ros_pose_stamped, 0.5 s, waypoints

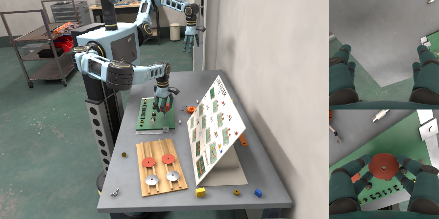R 342 -19 72, 0 0 -100, -3 -100 0, 41, tips 19 -29 131, 19 29 131, -19 29 131, -19 -30 131. L 304 425 264, 0 0 -100, 0 -100 0, 112, tips 19 66 131, 19 -66 131, -19 -66 131, -19 66 131. Base. Camera 882 -922 713, -44 73 -53, 87 48 -6
right_pose: {position: {x: 0.3417, y: -0.0194, z: 0.0719}, orientation: {x: -1.000, y: 0.016, z: 0.001, w: 0.002}}
right_gripper: {position: 0.0413}
right_thumb: {thumb_x: 0.0189, thumb_y: -0.0290, thumb_z: 0.1306}
right_index: {index_x: 0.0186, index_y: 0.0285, index_z: 0.1308}
right_middle: {middle_x: -0.0186, middle_y: 0.0294, middle_z: 0.1309}
right_ring: {ring_x: -0.0186, ring_y: -0.0300, ring_z: 0.1308}
left_pose: {position: {x: 0.3044, y: 0.4248, z: 0.2643}, orientation: {x: 1.000, y: 0.000, z: -0.001, w: 0.001}}
left_gripper: {position: 0.1117}
left_thumb: {thumb_x: 0.0186, thumb_y: 0.0661, thumb_z: 0.1311}
left_index: {index_x: 0.0186, index_y: -0.0662, index_z: 0.1310}
left_middle: {middle_x: -0.0186, middle_y: -0.0661, middle_z: 0.1310}
left_ring: {ring_x: -0.0186, ring_y: 0.0661, ring_z: 0.1310}
base: {forward: 0.0000, left: 0.0000, turn_left: 0.000}

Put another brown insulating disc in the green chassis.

right_pose: {position: {x: 0.3421, y: -0.0199, z: 0.0647}, orientation: {x: -1.000, y: 0.016, z: 0.001, w: 0.002}}
right_gripper: {position: 0.0265}
right_thumb: {thumb_x: 0.0182, thumb_y: -0.0248, thumb_z: 0.1299}
right_index: {index_x: 0.0186, index_y: 0.0223, index_z: 0.1297}
right_middle: {middle_x: -0.0186, middle_y: 0.0209, middle_z: 0.1292}
right_ring: {ring_x: -0.0186, ring_y: -0.0221, ring_z: 0.1293}
left_pose: {position: {x: 0.3044, y: 0.4246, z: 0.2644}, orientation: {x: 1.000, y: 0.000, z: 0.000, w: 0.000}}
base: {forward: 0.0000, left: 0.0002, turn_left: 0.000}
